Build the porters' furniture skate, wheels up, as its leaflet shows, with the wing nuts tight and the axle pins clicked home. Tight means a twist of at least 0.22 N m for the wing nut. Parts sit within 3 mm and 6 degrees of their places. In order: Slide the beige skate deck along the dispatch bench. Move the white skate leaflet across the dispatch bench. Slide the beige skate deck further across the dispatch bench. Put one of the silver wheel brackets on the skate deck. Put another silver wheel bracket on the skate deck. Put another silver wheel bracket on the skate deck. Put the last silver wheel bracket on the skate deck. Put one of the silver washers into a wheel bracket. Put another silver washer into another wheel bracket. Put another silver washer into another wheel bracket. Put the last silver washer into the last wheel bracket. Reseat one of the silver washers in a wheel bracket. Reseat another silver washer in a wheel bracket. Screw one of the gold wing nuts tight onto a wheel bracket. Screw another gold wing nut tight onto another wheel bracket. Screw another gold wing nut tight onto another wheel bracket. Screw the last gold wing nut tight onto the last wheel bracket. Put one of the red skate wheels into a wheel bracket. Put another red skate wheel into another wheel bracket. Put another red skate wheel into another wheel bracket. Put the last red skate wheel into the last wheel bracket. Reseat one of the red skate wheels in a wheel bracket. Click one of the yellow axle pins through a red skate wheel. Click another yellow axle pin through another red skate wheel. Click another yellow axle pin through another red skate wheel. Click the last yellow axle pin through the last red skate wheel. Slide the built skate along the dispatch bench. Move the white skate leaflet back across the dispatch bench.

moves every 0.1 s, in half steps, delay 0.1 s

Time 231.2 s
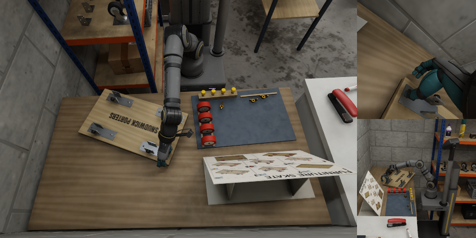C564 R475708305501600500456501410041t512509605i520563605m506563605e488644406

R468500483498488499500t503507500
R464500495498488499500t501508499
R464500504499488502500t499508499
R468500515499488502500t497507499
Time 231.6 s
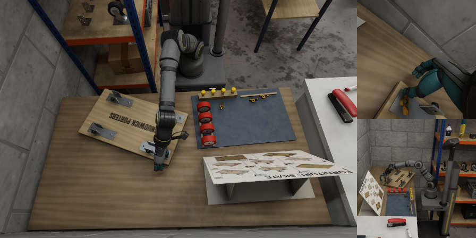C564 R471708302501600500461500408038t517512605i520563605m506563605e485647404

R474500525500488500500t496505499
R482500531500488500500t495503500
R492500537500488500500t494501500
R504500536500488500500t494498500
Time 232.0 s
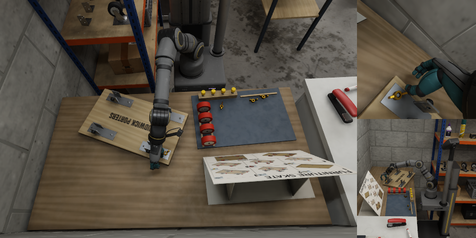C564 R467708305500600499468500405030t516521604i520563605m506563605e482645408

R514502534502488501500t495496500
R524502528502488501500t496494501
R530502520500488500500t497493501
R536502512501488498500t499492501
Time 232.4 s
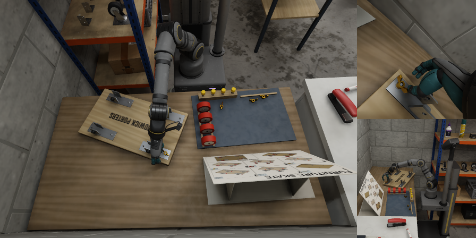C564 R469708310500600500473500404030t510521604i520563605m506563605e482642412

R539500502501488498500t501492501
R537500490501488498500t503493501
R533500479500488500500
R525500470500488500500t505497500
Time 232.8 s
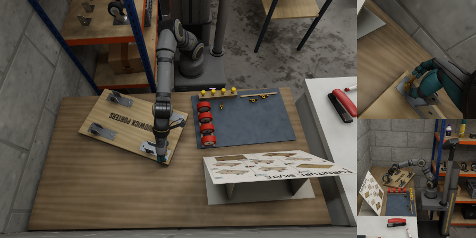C564 R474708311501600500480500402037t508513605i520563605m506563605e482642412

R515498467500488500500t506499500
R507500474t506502500
Rt505504500
Rt504506500
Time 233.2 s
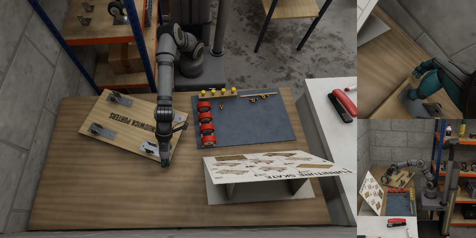C564 R477709306501600500485500401042t512509605i520563605m506563605e481645409

Rt503507500
Rt502508500
Rt502508499
Rt501508499
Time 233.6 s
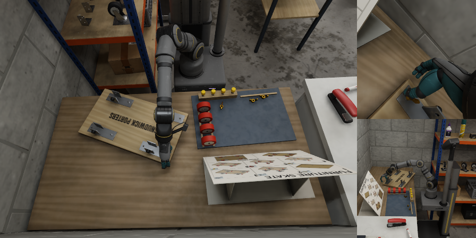C564 R477709306501600500486500401039t514512605i520563605m506563605e481645409

R500498496
R498498486500496500500t499506499
R494500477500492500500
R484500474500490500500
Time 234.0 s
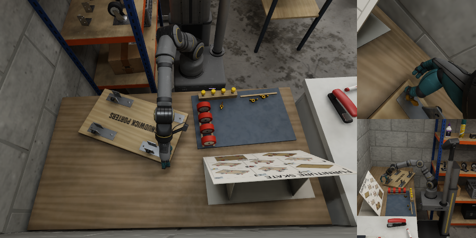C564 R477708305501600500486500401035t515516604i520563605m506563605e481646407

R476500476500488500500t498504500
R467500485500488500500
R464500495500488500500t497502500
R465500507498488499500t497500500
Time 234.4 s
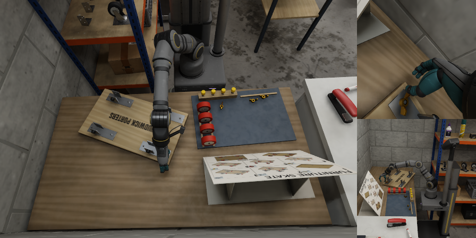C564 R474708302500600500492500400031t515519604i520563605m506563605e477650405

R468502517500488500500t496499500
R475500526500488500500t496498500e472498524
R484500530500488500500t496497500
R495500536500488500500t496496500
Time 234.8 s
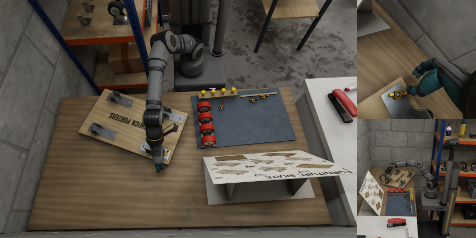C564 R470708303501600500498500400031t514520604i520563605m506563605e475650407

R504500536500488500500t497495500
R515502535500488500500t498494500
R524502528500488500500t499494501
R532500521500488500500t500493501
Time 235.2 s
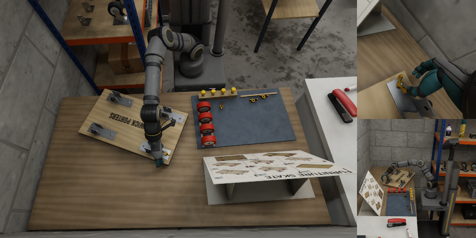C564 R469709308500600500504500400032t510519604i520563605m506563605e472648411

R536500512500488500500t501494501
R540498501500488500500t503495500
R539500491500488500500t504497500
R535500480501488498500
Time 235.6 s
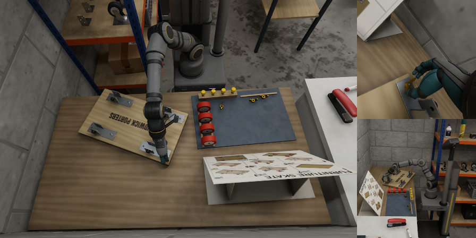C564 R475709311500600500511500401038t509513604i520563605m506563605e473646413

R528500472500488500500t505501500
R518498466500488500500t505503500
R508500463500488500500t505504500
R496500464500488500500t504506500
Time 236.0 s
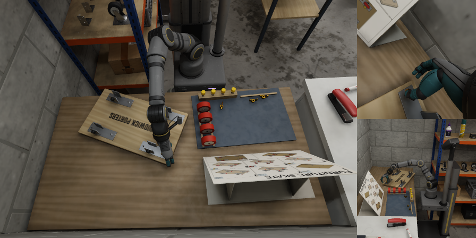C564 R479709308500600500516500401041t512510604i520563605m506563605e473648410

R485500468500488500500t502507500
R477500475500488500500t501508500
R468500483500490500500t499508500
R464502495500490500500t497507500
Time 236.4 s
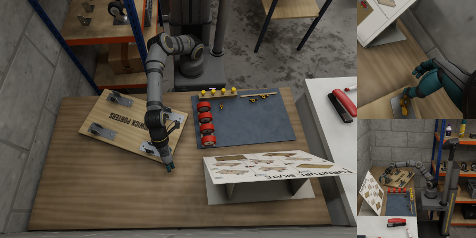C564 R478709303500600500523500403038t517513605i520563605m506563605e471653405

R464502504498488499500t496505499
R468502515498488499500t495503499
R472500524500488500500t495500499
R482500531500488500500t495498500
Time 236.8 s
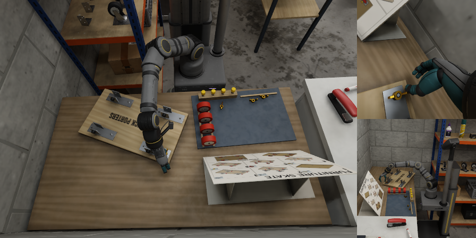C564 R473709302501600500528500404030t516521604i520563605m506563605e469656405

R490500536500488500500t495496500
R500502538500488500500t496494501
R512502538500488500500t497493501
R522500532500488500500t499492501
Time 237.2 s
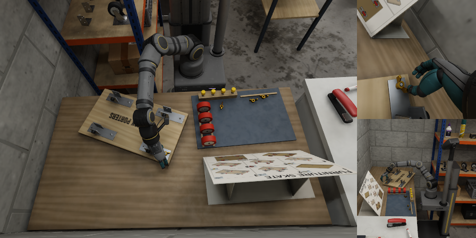C564 R471709308500600500535500406029t510521604i520563605m506563605e466654410

R530500525500488500500t501492501
R536500514500488500500t502493501
R540500505502488501500t503494501
R539500494503488499500t505496500
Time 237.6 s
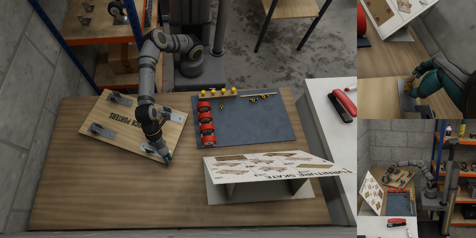C564 R475709311500600499540499408036t508515604i520563605m506563605e465653412

R536500483501488498500t506499500
R527500474501488498500t506502500
R518498469500488500500t505504500
R510500464500488500500t504506500
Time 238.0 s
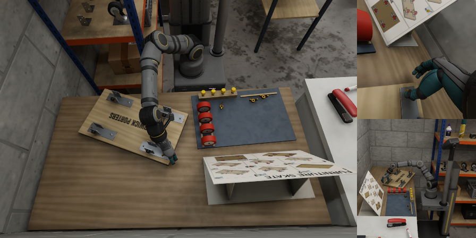C564 R480709309501600500547500411042t512509605i520563605m506563605e467655408

R498500465500488500500t503507500
R486500470500488500500t501509499
R480500478500490500500t499509499
R482500486t497508499
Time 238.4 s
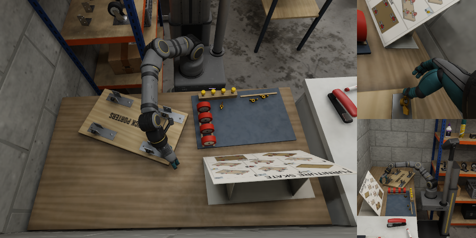C564 R481709305501600501551500414039t517512605i520563605m506563605e467659404

hold
Rt495503500
Rt494502500
Rt494501500
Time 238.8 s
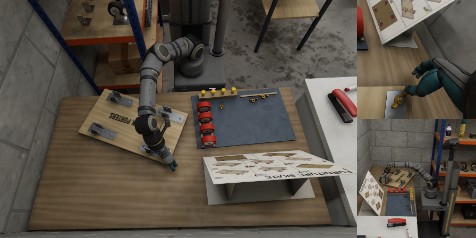C564 R479709303501600501554500416032t517519604i520563605m506563605e467662401

Rt494499500
hold
Rt495498500
R497496501500498500500t498503500i500496500m500496500
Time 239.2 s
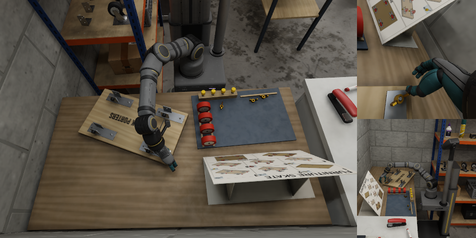C564 R479709303501600501554500416032t513519604i520563605m506563605e467662401

R496484503500496500500t499504500i500495500m500495500
R494476508500486500500t500504500i500495500m500495500
R491476522500466500500t500503500i500495500m500495500
R485486537500446500500t501501500i500499500m500499500
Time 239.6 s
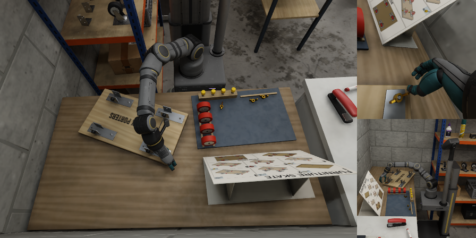C564 R478707303501600501555500417024t512522604i520558605m506559605e467662401

R479494548500430500500t501510497i499494498m500495498
R479500550500428500500t500501500i500498500m500497500
R482508543500436500500t501507498i499495499m500495499
R486516531500452500500t500495502i500502501m500501501
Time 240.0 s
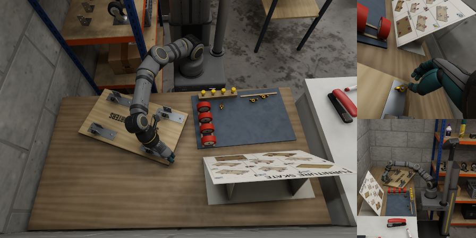C564 R476706309500600500578500437013t513528603i520553605m506554604e466665400

R492524520501470498500t500496501i500502500m500501500
R497526510501492498500t499496502i501502501m500501501e484516505
R500520504500526500500t500499500e472486533
R502512501500558500500
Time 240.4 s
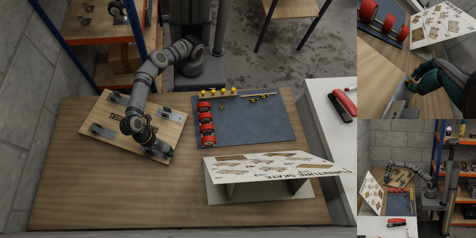C564 R474709313500600500589500454018t513524605i520555605m506554605e464669400

R503504499500584500500
R503500499500600500500
R503500499500610500500
R503500499498614499500
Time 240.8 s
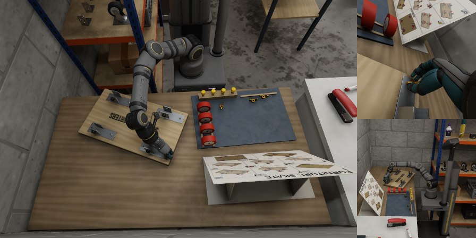C564 R474710313500600501568501427017t513524604i520554606m506554606e461661408

R503502499498614499500
R501502498498614499500
R502500496498616499500m500499499
R500498496497616501500t503502500
